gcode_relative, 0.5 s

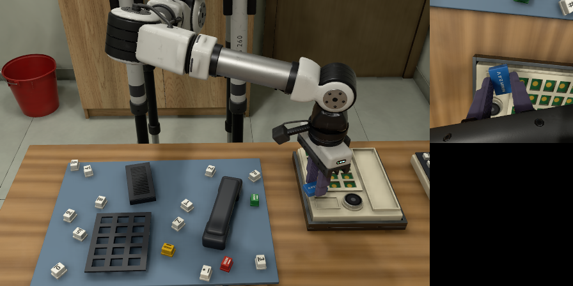R 694 269 80, 0 0 -100, -95 -31 1, 25. Base. Camera 1336 57 725, -77 2 -64, 3 100 0

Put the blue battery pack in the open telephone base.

G91 G1 X9.5 Y21.3 Z-8.3 A0.1 B0.0 C-15.7 S20.5
